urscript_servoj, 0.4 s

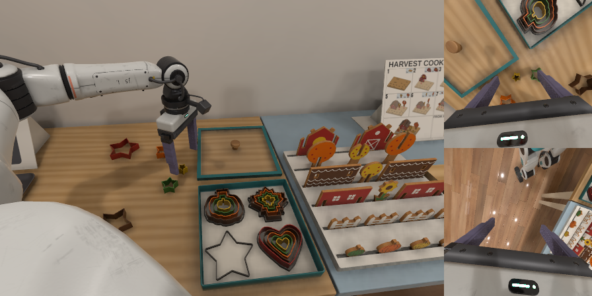R joints 155 78 -118 118 -61 115 -102, 300 -369 324, 0 0 -100, 56 83 0, 128. L joints 90 75 -96 94 -90 84 -53, 436 458 78, -1 -1 -100, -95 -32 1, 107. Torso joints 398. Base. Head 40 40. Camera 135 55 527, 58 49 -64, 65 -76 0
servoj([2.7035, 1.3544, -2.0535, 2.0519, -1.0590, 2.0132, -1.7866]) # right
rq_move(0) # right
servoj([1.5629, 1.3109, -1.6740, 1.6337, -1.5705, 1.4652, -0.9226]) # left
rq_move(41) # left
set_torso([0.398])
set_base([0.000, 0.000, 0.0000])
set_head([0.7014, 0.6991])

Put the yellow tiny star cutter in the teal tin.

servoj([1.5423, 1.3228, -1.6734, 1.5916, -1.5787, 1.4452, -0.9695]) # left
set_head([0.7003, 0.6991])
